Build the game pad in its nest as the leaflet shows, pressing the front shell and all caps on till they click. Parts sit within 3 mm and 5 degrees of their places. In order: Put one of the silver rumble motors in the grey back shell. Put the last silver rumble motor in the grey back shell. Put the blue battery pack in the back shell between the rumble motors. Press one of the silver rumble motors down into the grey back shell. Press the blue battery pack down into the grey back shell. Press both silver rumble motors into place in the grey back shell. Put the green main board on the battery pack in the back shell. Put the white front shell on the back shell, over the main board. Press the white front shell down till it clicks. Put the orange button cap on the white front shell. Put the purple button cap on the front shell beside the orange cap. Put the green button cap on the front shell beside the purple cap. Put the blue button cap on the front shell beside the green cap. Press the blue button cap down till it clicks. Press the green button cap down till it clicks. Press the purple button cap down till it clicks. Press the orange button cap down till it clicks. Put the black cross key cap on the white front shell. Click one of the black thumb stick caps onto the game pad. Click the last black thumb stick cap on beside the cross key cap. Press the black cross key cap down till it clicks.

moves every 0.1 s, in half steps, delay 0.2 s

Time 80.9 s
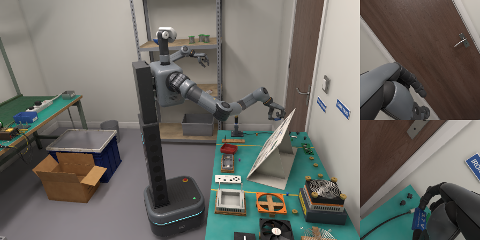C526 R643698631505598483600496508021t517520607i526572609m506544568r487541560e547652578 L547640798542590489409542502007t516471624i525437625m506456575r487460567e427639783

R474492560500464500500t500501499i500497499m500500501r500500501
R473496558500464500500
R475498550500464500500
R478498542500464500500e503488494
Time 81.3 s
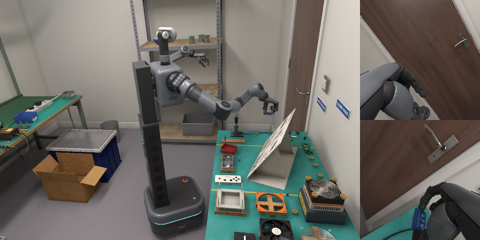C526 R637695644509598485594497534021t517520608i526571609m506544567r487542559e547652579 L547640798542590490409542502007t516471624i525437625m506456575r487460567e427639783

R479498532500464500500
R480498522500464500500
R480500513500464500500t500501500m500500501
R481500503501464502500
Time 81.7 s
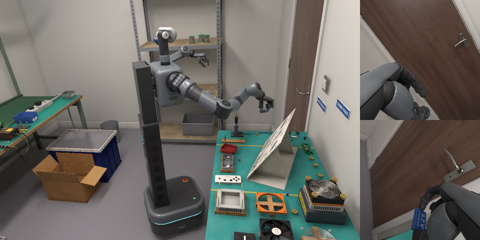C526 R633695653513598487581497558021t517520607i526572609m506544568r487542560e548649577 L547640798542590489409542502007t516471624i525437625m506456575r487460567e427639783

R481500494501464502500
R483500486500464500500
R485502476500464500500
R488502470500464500500
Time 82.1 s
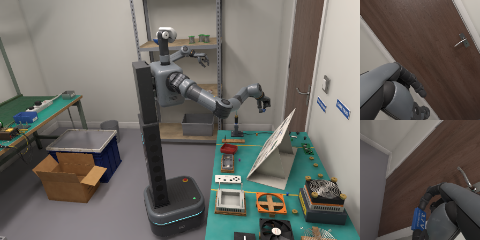C526 R628695653516598492560497580021t517520608i526571609m506544569r487542560e546645572 L547640798542590489409542502007t516471624i525437625m506456575r487460567e427639783

R487502464500464500500
R486504458498464501500
R489506460498468501500
R491506466501474502500
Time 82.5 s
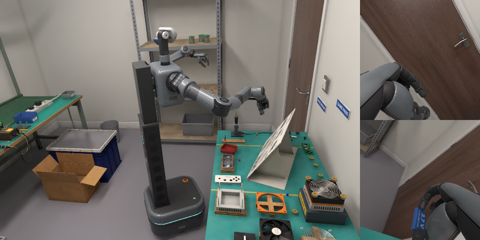C526 R626695647518598496540497592021t517520608i526571609m506544569r487542560e544640566 L547640798542590489409542502007t516471624i525437625m506456575r487460567e427639783

R493508474501480502500
R496506484500486500500
R498504492
hold
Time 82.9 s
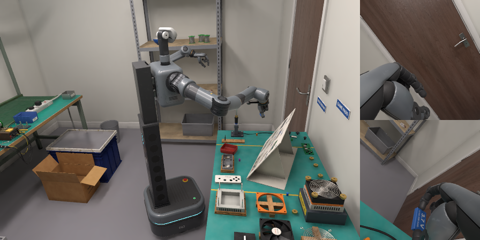C526 R624696641518598500523496597021t517520608i526571609m506544569r487542560e542639564 L547640798542590490409542502007t516471624i525437625m506456575r487460567e427639783

hold
hold
B499500496
B496500486
B491500471
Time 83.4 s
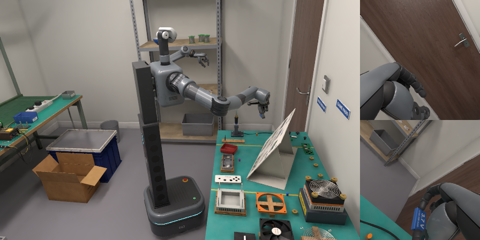C526 R624697639518598500522497598021t517520608i526571609m506544569r487542560e542639564 L548640797542590489409542502007t516471624i525437625m506456575r487460567e427639783

R498498496 L498498496 B486501456
R496498493 L499496494 B482501444
B479501435
B477501430
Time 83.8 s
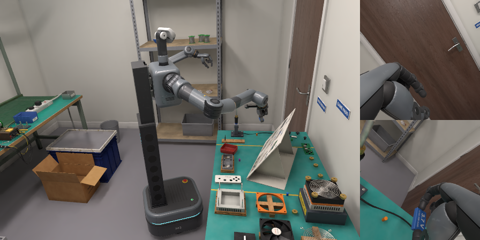C526 R615697619517598497533497594021t517520608i526571609m506544569r487542560e525639554 L557640785540590485410542512007t516471624i525437625m506456575r487460567e436639785

L500500500 B476502426
R498498501 B475502425
B476502429
B479501437
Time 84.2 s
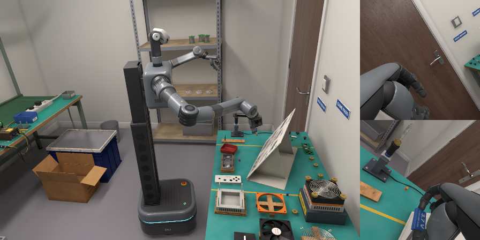C526 R592697584516598494552497585021t517520608i526571609m506544569r487542560e489639540 L572640758536590476415542532007t516471624i525437625m506456575r487460567e453639785

B482501446
B486501457
R504500503 L502504504 B490501470
L500502504 B495500485
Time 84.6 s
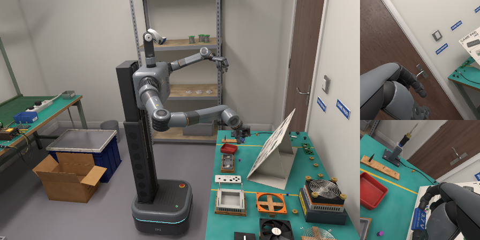C526 R569697561515598491566496575021t517520608i526571609m506544569r487542560e461639534 L578640736532590471421542545007t516471624i525437625m506456575r487460567e466639782

R504500503 L500500504
hold
hold
hold
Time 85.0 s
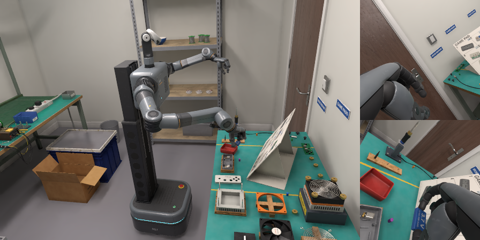C526 R565697558515598491568496573021t517520608i526571609m506544569r487542560e456639534 L579640733531590470423542547007t516471624i525437625m506456575r487460567e468639781

hold
hold
hold
hold
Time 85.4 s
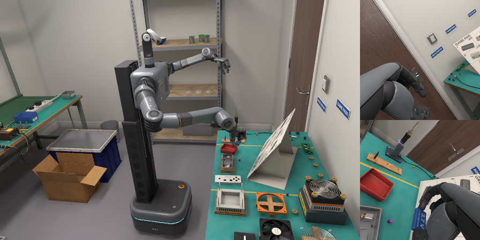C526 R565697558515598491568496573021t517520608i526571609m506544569r487542560e457639534 L578640733531590470423542547007t516471624i525437625m506456575r487460567e468639781

R495512498500494500500
R489524497500488500500
R483532494500482500500
R480534493500476500500
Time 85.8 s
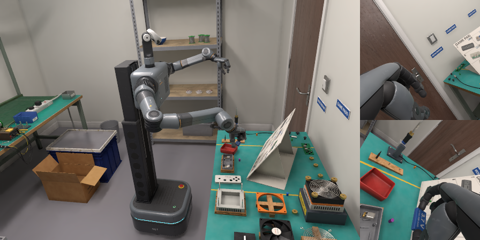C526 R564699558515598491565497576021t517520608i526571609m506544569r487542560e456640534 L579640733531590470423542547007t516471624i525437625m506456575r487460567e468639781

R477536492500472500500
R478536494498472501500
R481544494498476501500
R484550495500484500500
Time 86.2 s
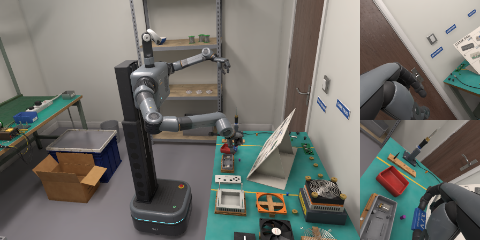C526 R559708557517598495547497588021t517520608i526571609m506544569r487542560e456643535 L579640733531590470423542547007t516471624i525437625m506456575r487460567e468639781

R491544496501492502500 L498500501
R496530500501496502500
R498516501
hold
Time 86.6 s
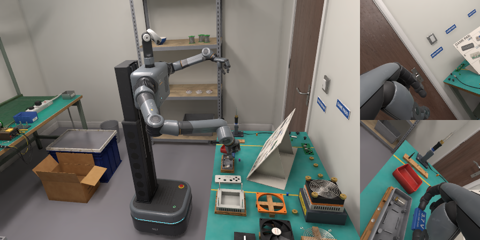C526 R557716556517599496541496591021t517520608i526571609m506544569r487542560e457647537 L579640733531590470423542547007t516471624i525437625m506456575r487460567e468639781

hold
hold
R482502505
R466508509500502500500
R464520509500504500500 L500498500
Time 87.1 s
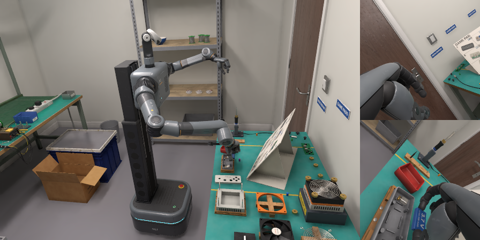C526 R557716556517599496541496591021t517520608i526571609m506544569r487542560e456647537 L578640733531590470423542547007t516471624i525437625m506456575r487460567e468639781

R471528505
R484530504500502500500
R496524500 L502502499
R500514500
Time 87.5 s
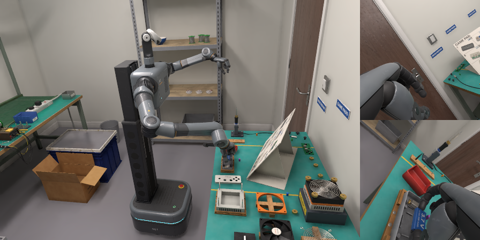C526 R550722558517599496543497590021t517520608i526571609m506544569r487542560e451648536 L578640733531590470423542547007t516471624i525437625m506456575r487460567e468639781

hold
hold
hold
hold
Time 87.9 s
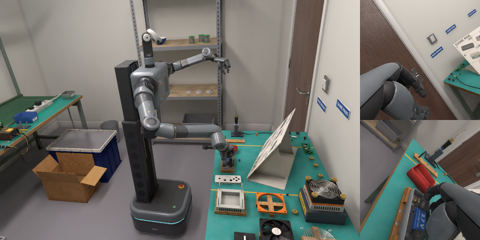C526 R550724558517599496544497590021t517520608i526571609m506544569r487542560e451649536 L579640733531590470423542547007t516471624i525437625m506456575r487460567e468639781

hold
R503498501
hold
hold
hold
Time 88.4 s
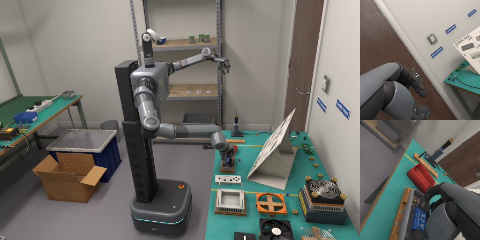C526 R550723558517599496544497590021t517520608i526571609m506544569r487542560e451649536 L579640733531590470423542547007t516471624i525437625m506456575r487460567e468639781

R500506500
R499512498
R499514498e503500501
R499510498
R502506499
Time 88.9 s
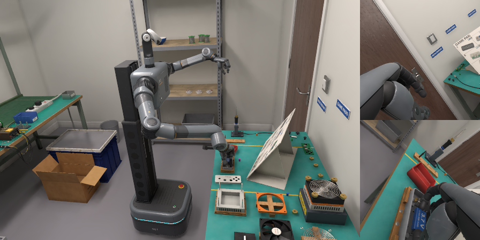C526 R550725558516599496543497590021t517520608i526571609m506544569r487542560e452649537 L579640733531590470423542547007t516471624i525437625m506456575r487460567e468639781

R500504500
hold
hold
Ri500498499
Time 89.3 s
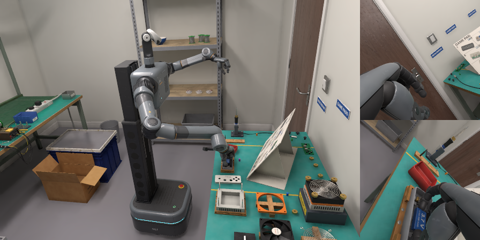C526 R550726558517599496544497590021t517520608i526571609m506544569r487542560e452649537 L579640733531590470423542547007t516471624i525437625m506456575r487460567e468639781

Ri500499500
Rt500499500i500501500
Rt500498500i500501500
Rt500497500i500502500
Rt500497500i500502500
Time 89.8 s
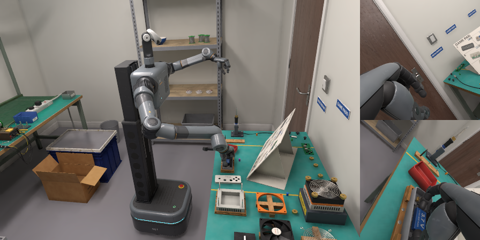C526 R550726558517599496544497590023t517519608i526573609m506544569r487542560e452649537 L579640733531590470423542547007t516471624i525437625m506456575r487460567e468639781

Rt500496500i500504500
hold
R500498500t500497501i500503500
R500482500
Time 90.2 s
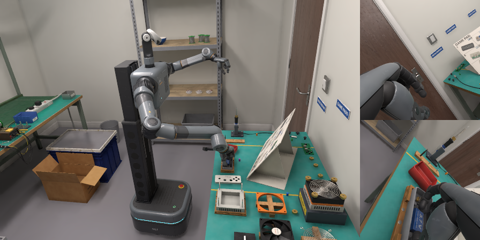C526 R550726558517599496544497590028t517515608i527576609m506544569r487542560e452649537 L579640733531590470423542547007t516471624i525437625m506456575r487460567e468639781

R500466500
R500458500t500501500m500500502r500499502
R500462500m500500504r500499504
R501478502t500502499m500500505r500499505
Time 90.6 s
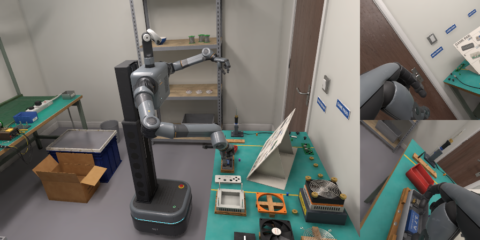C526 R550720558517599496543497590030t517514608i527577609m506544569r487541561e451646536 L579640733531590470423542547007t516471624i525437625m506456575r487460567e468639781

R501494502 L500500500
Ri500499500m500500502r500500502
R499500498r500500501
R499496498m500500501r500500501
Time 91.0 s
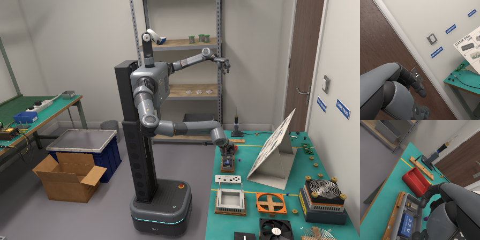C526 R550717558517599496544497590028t517516607i527577609m506544574r487540566e450645535 L579640733531590470423542547007t516471624i525437625m506456575r487460567e468639781

R499480498
R500464500
R500458500
R499462503
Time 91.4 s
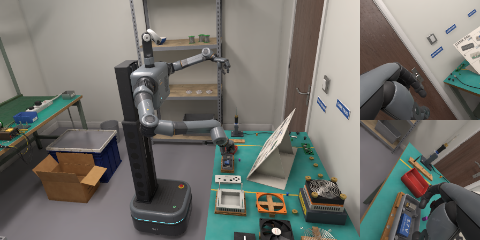C526 R550713558517598496544497590027t517516607i527576609m506544575r487540566e450643534 L579640733531590470423542547007t516471624i525437625m506456575r487460567e468639781

R500486500
R500512500
R500516500
hold
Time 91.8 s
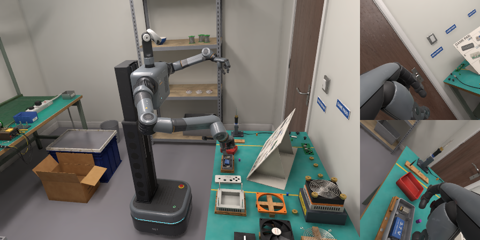C526 R550710558517599496544497590027t517516607i527576609m506544575r487540567e449642534 L579640733531590470423542547007t516471624i525437625m506456575r487460567e468639781

R500500500
hold
Ri500501500
Rt514507504i501507502m500500505r500500501
Rt537526503i502528507m500511531r500499516
Rt549547491i505554496m500554550r499526547
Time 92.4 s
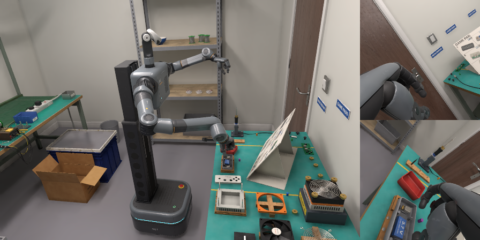C526 R550711558517599496543497590027t517516608i527577609m506544575r487540567e449642534 L579640733531590470423542547007t516471624i525437625m506456575r487460567e468639781

Rt538563474i505553487m500597528r494576546
Rt507565463m500597494r492597517
Rt490545472i502515488r493576488
Rt487521487i500504497m500512491
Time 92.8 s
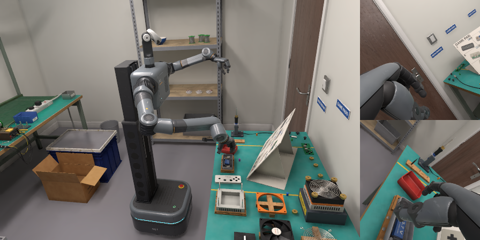C526 R550711558517599496544497590038t573569595i532633605m506615625r484585621e449642534 L579640733531590470423542547007t516471624i525437625m506456575r487460567e468639781

Rt494501501i499491509m500493506r499510492
Rt496486510i496461526m500455520r502483510
Rt489472513i493431527m500414501r507431513
Rt477461509i492425515m500409465r508405481
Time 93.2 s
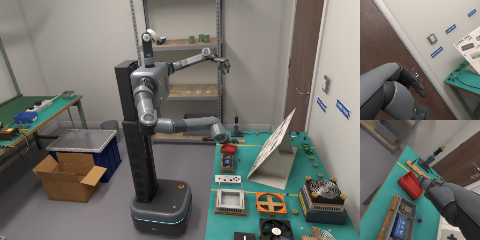C526 R550711558517599496543497590022t561600577i532635605m506642611r479639602e449642534 L579640733531590470423542547007t516471624i525437625m506456575r487460567e468639781

Rt469458498i495443501m500442455r506425455
Rt474468494i497468495r502467453
Rt485484495i499488497
Rt491494495m500499494r500500492
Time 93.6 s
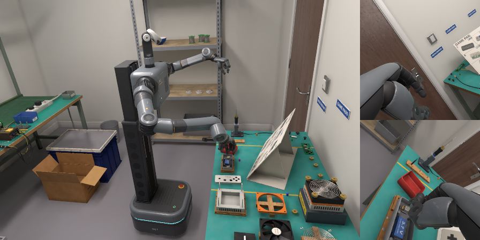C526 R550711558517599496543497590000t536557587i524553626m506545584r487542582e449642534 L579640733531590470423542547007t516471624i525437625m506456575r487460567e468639781

R500498500t492497495i500503501m500500495
R499480503502506499500t492497496i500504502
R502458508504512500500t492497495e491474491
R508448523510520501500t492496496
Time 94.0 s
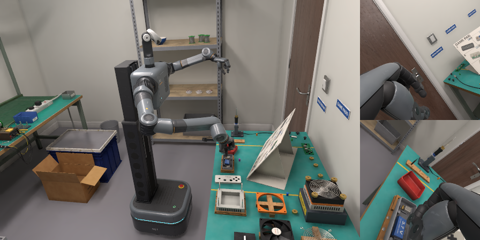C526 R550709558517599496545496589000t535547586i523537619m506544575r487540567e449642534 L579640733531590470423542547007t516471624i525437625m506456575r487460567e468639781

R514448538513528502500t493496495
R520460553513532499500t493496496i501509504
R523472563513534499500t493496496
R524486569515534498500
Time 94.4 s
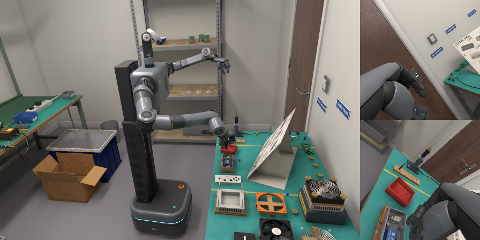C526 R552700564515599500559491581000t535546585i523536619m506544575r487540567e447637532 L579640733531590470423542547007t516471624i525437625m506456575r487460567e468639781

R525494571516536496500t493495496
R521500559516536496500t494496496
R515498544515534494500t496499497i501507503
R506498527515534494500t499500498
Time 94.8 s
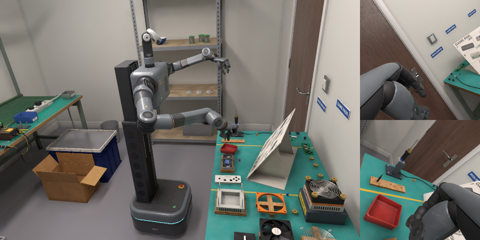C526 R559697580518598506579482559000t529541582i523545623m506544575r487540567e448641534 L579640733531590470423542547007t516471624i525437625m506456575r487460567e468639781

R500500509512536493500t498501498
R493500492512536493500
R487502477511536491500t498502498i500499500
R483502461511534491500t497502499
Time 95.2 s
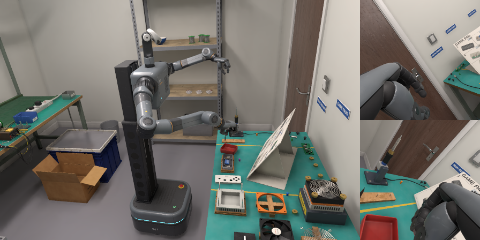C526 R559697582524596510590474534000t527541581i524548624m506544575r487540567e443652537 L579640733531590470423542547007t516471624i525437625m506456575r487460567e468639781

R478502448511534491500
R476504440510536490500
R474510437509536488500
R471520436508536489500t499501500
